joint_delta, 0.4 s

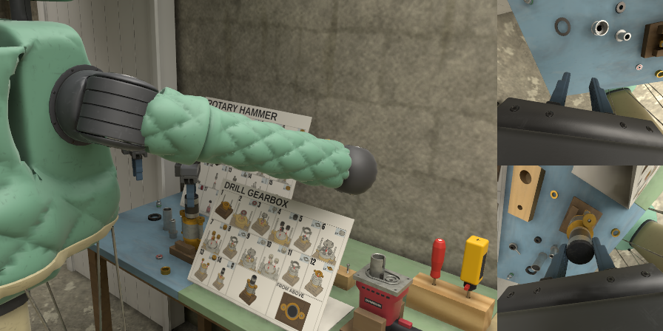R joints 68 35 -88 128 69 -93 148, 523 -23 182, 0 0 -100, -82 -57 0, 41. L joints 82 60 -100 131 -105 80 -138, 556 236 197, 0 0 -100, -51 -86 0, 34. Torso joints 746. Base. Camera -545 -955 762, 78 53 -32, 57 -82 1

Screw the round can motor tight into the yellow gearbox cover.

R550499446499516542005515 L500500500499501500499500 B500500500
